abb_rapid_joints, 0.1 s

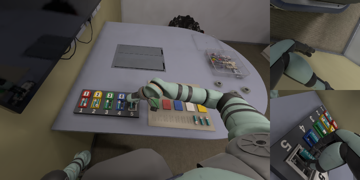R joints 39 54 -49 119 -140 60 154, 420 -110 794, 13 0 -99, 33 94 5, 9, tips 12 28 104, 18 49 105, 4 50 106. L joints 24 1 -1 11 11 -89 1, 109 304 469, -79 60 -5, 8 19 98, 81, tips 13 10 103, 18 -89 104, 3 -90 105. Torso joints 214. Base. Head -17 46. Camera 151 -24 1326, 54 -21 -81, -29 -96 5
T_ROB_R: MoveAbsJ [39.2,54.2,-49.0,119.4,-140.0,60.1,154.3], vmax, fine, tool0;
T_ROB_R: g_MoveTo 9.0;
T_ROB_R: Set_thumb [12.0,27.6,104.5];
T_ROB_R: Set_index [18.2,48.8,105.2];
T_ROB_R: Set_middle [3.7,49.6,105.6];
T_ROB_L: MoveAbsJ [24.4,0.9,-1.0,10.9,10.7,-88.8,1.1], vmax, fine, tool0;
T_ROB_L: g_MoveTo 80.6;
T_ROB_L: Set_thumb [12.8,10.3,103.3];
T_ROB_L: Set_index [17.8,-89.0,104.3];
T_ROB_L: Set_middle [3.5,-89.5,105.3];
Set_torso [214.4];
Set_base [0.0,0.0,0.0];
Set_head [-17.2,45.8];

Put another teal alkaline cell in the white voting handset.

T_ROB_R: MoveAbsJ [38.7,54.0,-48.8,118.7,-138.2,59.3,153.7], vmax, fine, tool0;
T_ROB_R: g_MoveTo 0.0;
T_ROB_R: Set_thumb [12.8,42.5,99.6];
T_ROB_R: Set_index [16.9,39.9,101.6];
T_ROB_R: Set_middle [4.0,43.6,103.0];
